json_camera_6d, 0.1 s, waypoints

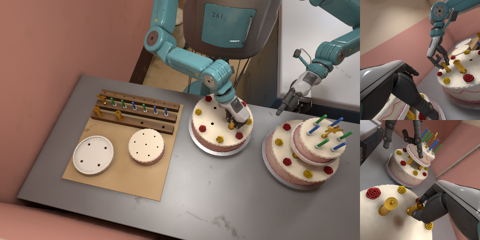R 194 11 776, 0 46 89, 71 62 -32, 6, tips 15 31 124, 16 59 126, 7 45 62. L 357 -48 751, -35 68 64, 52 -43 74, 71, tips 15 12 123, 15 -104 124, 6 -44 75. Base. Camera 842, 0 -45 -89
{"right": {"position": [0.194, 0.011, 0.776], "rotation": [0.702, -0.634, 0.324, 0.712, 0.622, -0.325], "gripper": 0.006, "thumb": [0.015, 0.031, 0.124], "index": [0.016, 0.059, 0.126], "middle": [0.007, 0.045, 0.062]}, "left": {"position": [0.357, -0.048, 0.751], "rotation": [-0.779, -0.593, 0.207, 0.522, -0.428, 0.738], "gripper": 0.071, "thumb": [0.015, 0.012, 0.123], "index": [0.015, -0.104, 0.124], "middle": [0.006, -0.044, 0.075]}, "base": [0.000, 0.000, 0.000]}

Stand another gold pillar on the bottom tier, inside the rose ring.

{"right": {"position": [0.193, 0.007, 0.769], "rotation": [0.702, -0.637, 0.319, 0.712, 0.626, -0.319], "gripper": 0.009, "thumb": [0.015, 0.028, 0.124], "index": [0.015, 0.062, 0.126], "middle": [0.007, 0.044, 0.063]}, "left": {"position": [0.357, -0.049, 0.751], "rotation": [-0.783, -0.589, 0.200, 0.519, -0.441, 0.732], "gripper": 0.071, "thumb": [0.015, 0.012, 0.123], "index": [0.015, -0.106, 0.124], "middle": [0.007, -0.044, 0.075]}, "base": [0.000, -0.001, 0.000]}
